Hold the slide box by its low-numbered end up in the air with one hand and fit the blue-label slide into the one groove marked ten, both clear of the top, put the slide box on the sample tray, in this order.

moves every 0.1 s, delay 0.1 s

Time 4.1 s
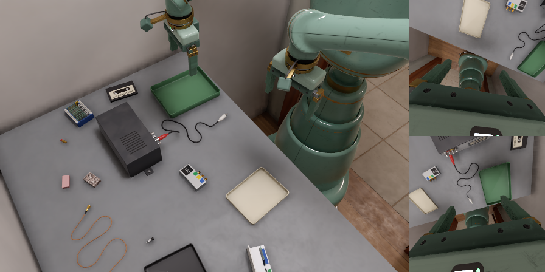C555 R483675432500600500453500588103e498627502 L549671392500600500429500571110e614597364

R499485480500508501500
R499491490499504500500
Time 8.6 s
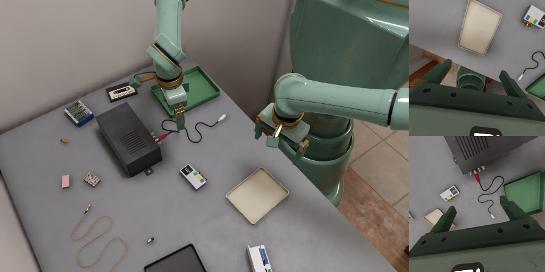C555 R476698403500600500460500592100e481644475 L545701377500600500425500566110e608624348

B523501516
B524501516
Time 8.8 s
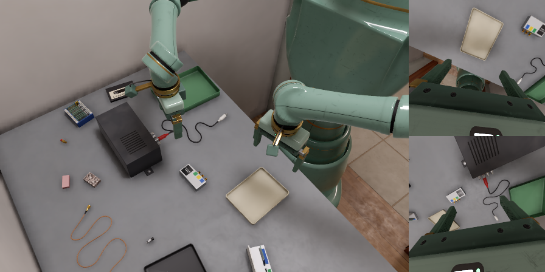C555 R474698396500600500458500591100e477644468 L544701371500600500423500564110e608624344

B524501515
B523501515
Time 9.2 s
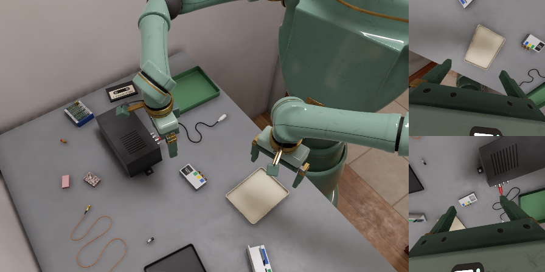C555 R471698381500600500454500589100e471644453 L542701360500600500420500560110e607624336

B519500512
B517500511
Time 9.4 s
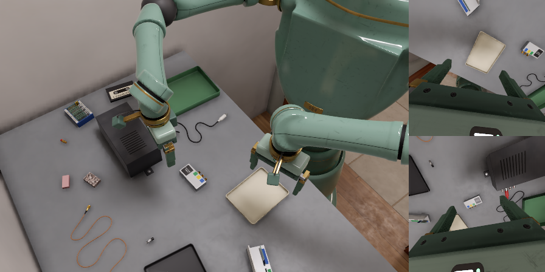C555 R470698374500600500452500588100e468644447 L541701355500600500419500559110e607624332

B515501510
B512501508
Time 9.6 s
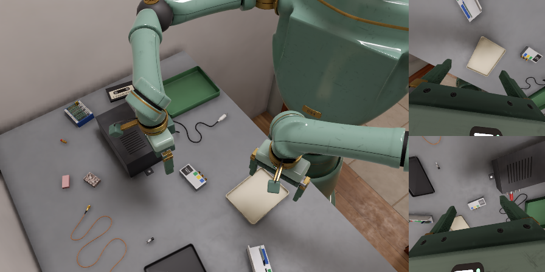C555 R469698369500600500450500587100e466644441 L541701351500600500418500557110e607624329

R501499501 B510500506
B507500505
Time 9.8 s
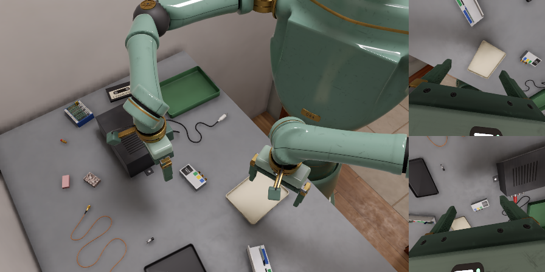C555 R469698365500600500449500586100e465644437 L541701347500600500417500556110e607624327

L500499501 B504500503
hold
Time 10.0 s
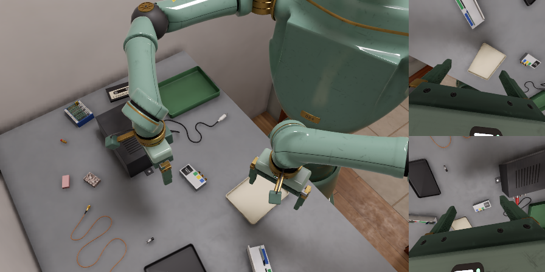C555 R468698363500600500448500586100e464644435 L540701346500600500417500555110e607624326

hold
hold
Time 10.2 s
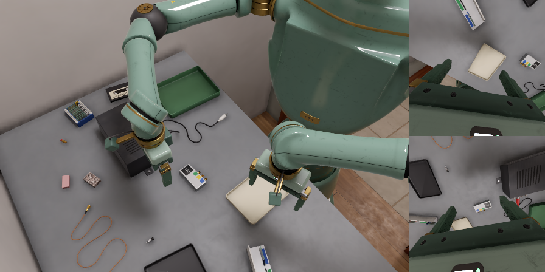C555 R468698362500600500448500586100e464644434 L540701345500600500417500555110e607624325

hold
R500500501
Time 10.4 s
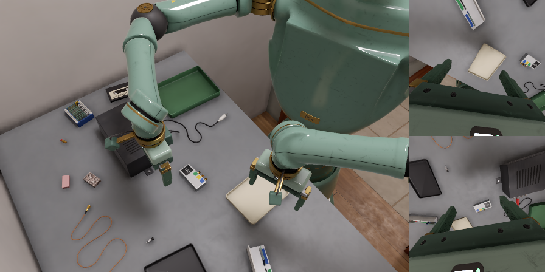C555 R468698362500600500448500586100e464644434 L541700345500600500417500555110e607624325

R496500505500503500500 L500500499500499500500
R491502510500506500500 L500501497500497500492
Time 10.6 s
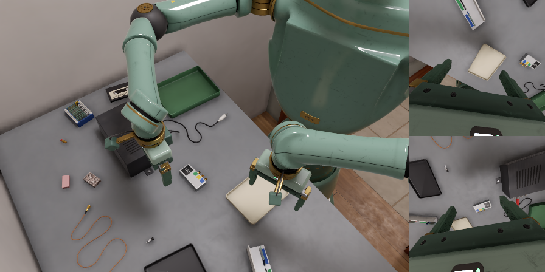C555 R468698363500600500449500586100e463644434 L541700345500600500417500555110e607624325

R484504516500509501500 L500503495500495500500
R478505522500512501497 L499504493500494500492
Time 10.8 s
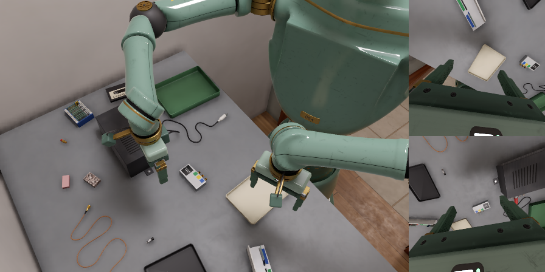C555 R465698365500600500454500589100e463644436 L540701344500600500415500553102e607624325

R473506527500515501500 L499505491500492500500
R469508531500517501500 L499507489500490500490
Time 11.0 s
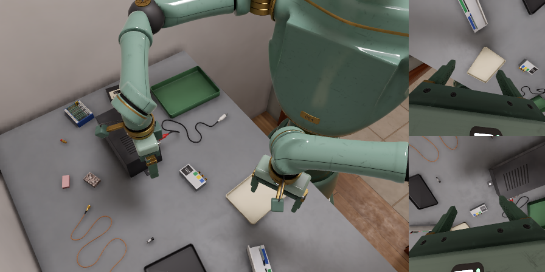C555 R460700370499600500463500593097e461644441 L540702342500600500412500548094e607625325

R467508532501518501500 L498508487500489500500
R467508533501518501500 L498508486499488500490
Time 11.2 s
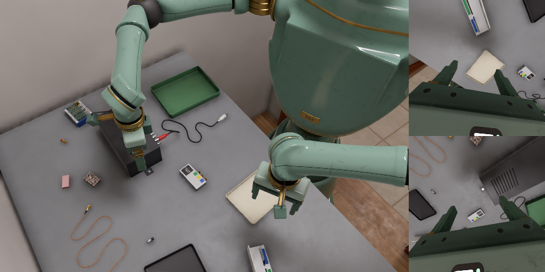C555 R453702377498600500476499597097e460645448 L540704340500600501409500541084e607626325

R467508533500518502500 L498508485499487500500
R468507532500518502497 L498508486500487500490
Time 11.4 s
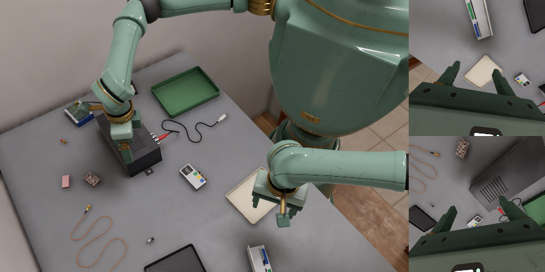C555 R445704385498600501490499599097e459645454 L539706336500600500405500532074e607628324

R468507532500518501500 L498508486500488500500
R467508532500518501500 L498508485500488501490
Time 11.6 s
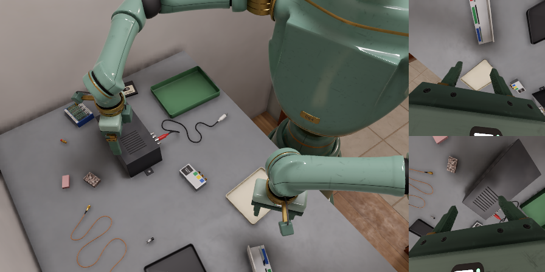C555 R438705392497600501504499600094e458645459 L539708333500600500403500522064e607629324

R467508532500518502500 L498509485500488501500
R467507533501518502500 L498508486499488500490
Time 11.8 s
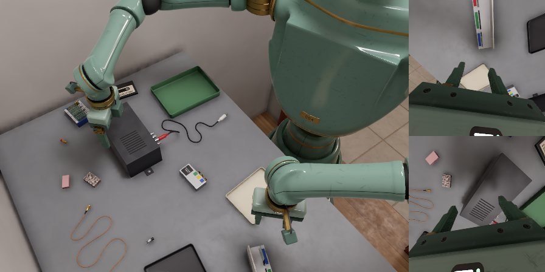C555 R430707399496600502518499598094e458646464 L538710330500600501401500513054e607631324

R468507532501518502500 L498508486499487500500
R468508532500518502497 L498509486500487500490
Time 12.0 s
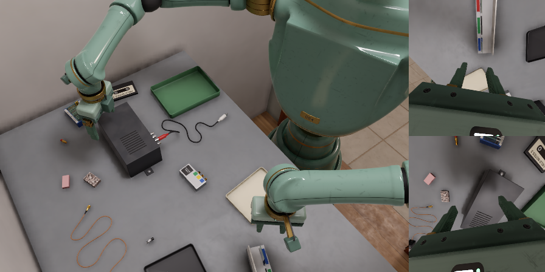C555 R423709406495600503531498595094e459646467 L538711327500600500400500504044e607633324

R467508533500518501500 L498508485500488500500
R467508533500518501500 L498508486500488500491
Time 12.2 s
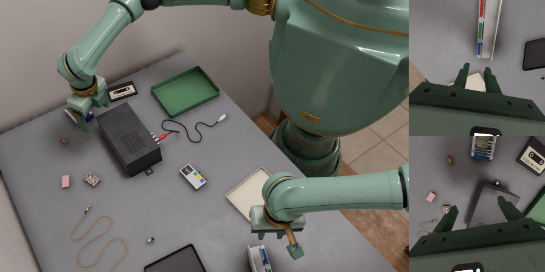C555 R416711413495600504544499590091e459646470 L537714323500600500400500494034e606635324

R468508532500518502500 L499513488499489500500
R469509531501517502496 L499517489499491500500
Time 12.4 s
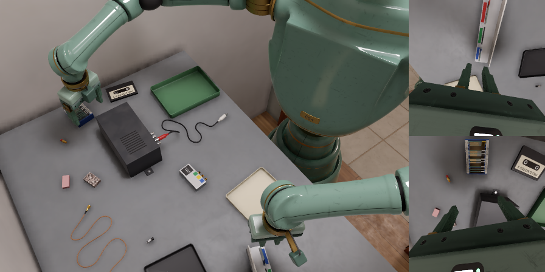C555 R409713420495600504556499583091e459647471 L537716320500600500401500485025e605637324

R475516525501514502500 L500519493500495500500
R483523516500509502500 L500518498500498501497
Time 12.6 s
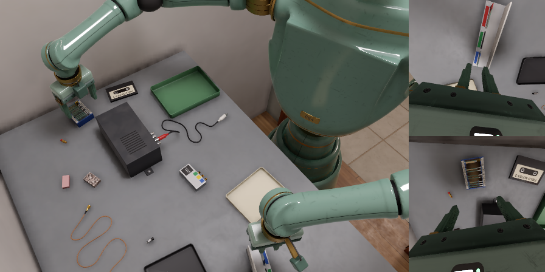C555 R402715427495600506566499575087e459648470 L536720318500600500402500479025e604639325

R492521508500504501500 L500514500
R498516503 L501508500
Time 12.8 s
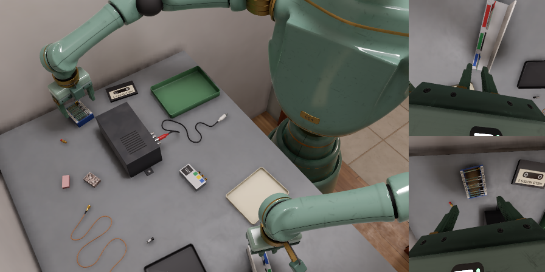C555 R399721430494600506571500571087e459650468 L536724318500600500402500478022e604642325

R500508499 L501504500
R500502499500500501497
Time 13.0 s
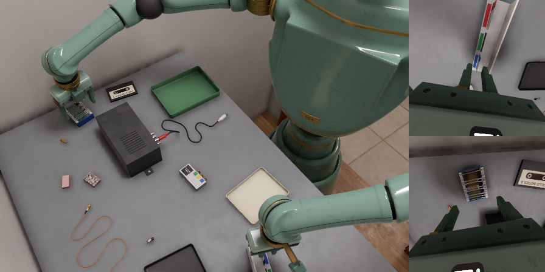C555 R399724430494600506571500571087e459652467 L536725318500600500402500478022e604643325

R501499500500500500497 L500499501
R501499501500500500500 L500499501
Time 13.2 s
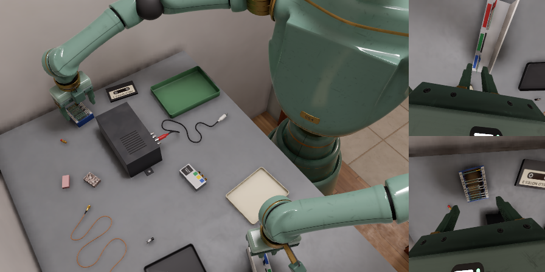C555 R399724430494600506571500571084e459652467 L536726318500600500402500478022e604644325

hold
hold
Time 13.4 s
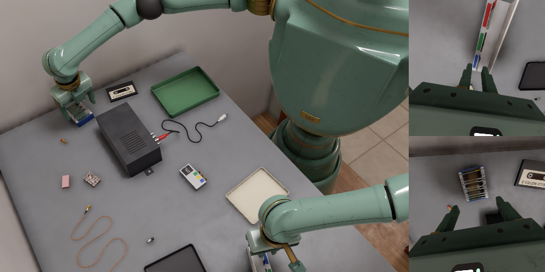C555 R399724430494600506571500571084e459652467 L536726318500600500402500478022e604644325

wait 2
R501499499
hold
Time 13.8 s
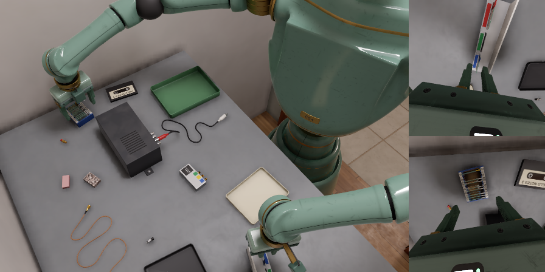C555 R399724430494600506571500571084e459652467 L536726318500600500402500478022e604644325

hold
hold
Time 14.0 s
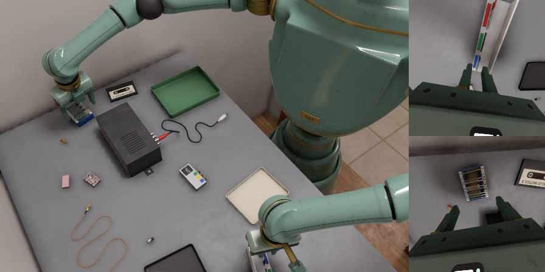C555 R399724429494600506571500571084e459652467 L536726318500600500402500478022e604644325

R499504501 L499502501
R499510502 L498504501500500500495
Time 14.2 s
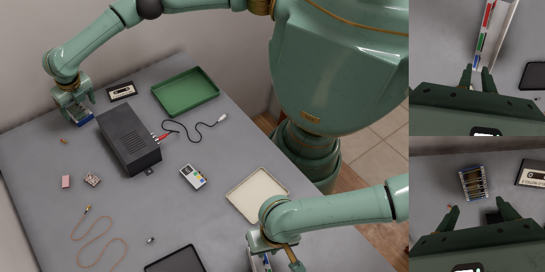C555 R399724429494600506571500571084e459652467 L536726318500600500402500478022e604644325

R499516503500501500500 L498508501
R499520503500501500496 L498510501500501500497
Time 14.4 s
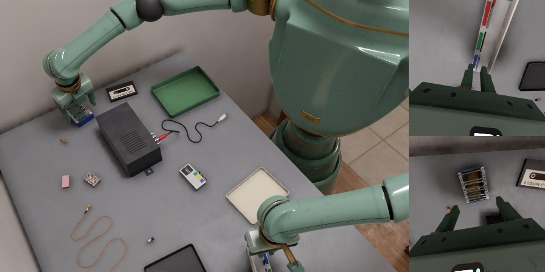C555 R398727430494600506571500570084e459653466 L536727318500600500402500478017e603644325

R499520501 L499509501
R500519501500500500494 L499507500
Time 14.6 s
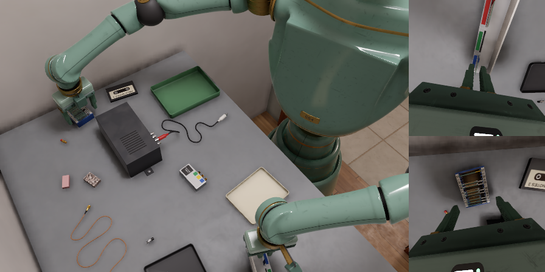C555 R398732430494600506572500570080e460655464 L535729318500600500402500479014e602646326

R500515501 L500506500
R500511500 L500505500
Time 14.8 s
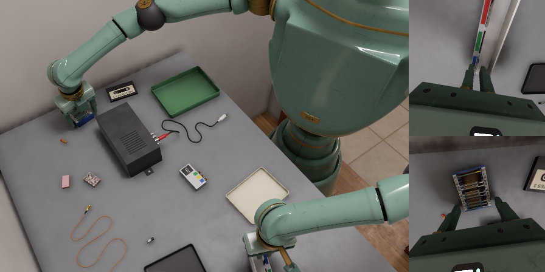C555 R398736431494600506571500570078e460658462 L535731318500600500402500479014e602647326

R501505500
R501502500
